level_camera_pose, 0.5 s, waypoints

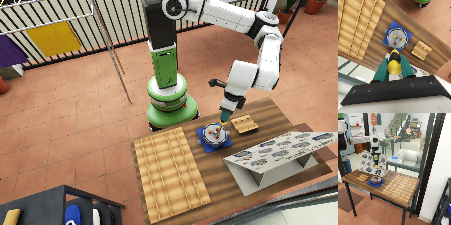R 195 609 392, -1 100 0, 52 0 85, 33. Base. Camera 884, -6 83 56, 100 7 0
R549652348499600500552500585033 B500500500

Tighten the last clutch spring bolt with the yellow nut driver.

R549652348500600500599500488000
